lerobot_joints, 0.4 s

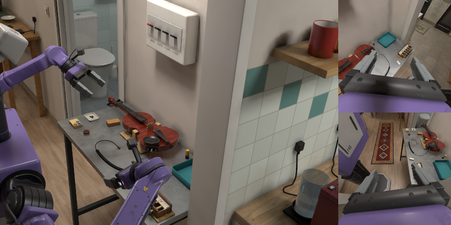R joints 146 93 51 127 121 87 -95, 354 -195 369, -6 84 -54, 97 17 16, 94. L joints 151 101 56 120 96 78 -49, 466 313 406, 55 -63 -55, -77 -64 -5, 94. Torso joints 830. Base. Camera -29 -1072 1123, 46 74 -49, 86 -50 5
{"right_j1.pos": 146.1, "right_j2.pos": 93.3, "right_j3.pos": 51.0, "right_j4.pos": 127.3, "right_j5.pos": 120.9, "right_j6.pos": 87.1, "right_j7.pos": -94.8, "right_grip.pos": 100, "left_j1.pos": 151.5, "left_j2.pos": 100.7, "left_j3.pos": 56.1, "left_j4.pos": 120.1, "left_j5.pos": 96.0, "left_j6.pos": 77.7, "left_j7.pos": -49.0, "left_grip.pos": 100, "t1.pos": 829.6, "forward.pos": 0.0, "left.pos": 0.0, "turn_left.pos": 0.0}

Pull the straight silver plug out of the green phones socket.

{"right_j1.pos": 146.2, "right_j2.pos": 93.7, "right_j3.pos": 51.2, "right_j4.pos": 127.6, "right_j5.pos": 120.6, "right_j6.pos": 87.4, "right_j7.pos": -94.7, "right_grip.pos": 100, "left_j1.pos": 151.5, "left_j2.pos": 100.8, "left_j3.pos": 56.3, "left_j4.pos": 120.4, "left_j5.pos": 95.9, "left_j6.pos": 77.8, "left_j7.pos": -48.8, "left_grip.pos": 100, "t1.pos": 829.6, "forward.pos": 54.2, "left.pos": -5.8, "turn_left.pos": -13.0}
